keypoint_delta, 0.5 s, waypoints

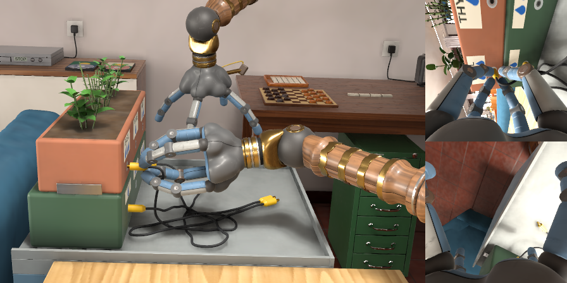R 1 410 1439, 7 98 20, -33 21 -92, 195, tips 0 -136 159, 137 0 162, 1 137 162, -139 0 162. L -107 371 1023, -98 17 -1, 12 70 71, 19, tips 0 21 179, 19 0 179, -1 -17 179, -18 1 179. Camera 510, 1 30 96, 100 -3 0

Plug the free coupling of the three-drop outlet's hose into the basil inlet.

R500500500t500500500i501500499m500501499r500500500 L512500500498490491501507508t500492499i494500500m501506500r506499500
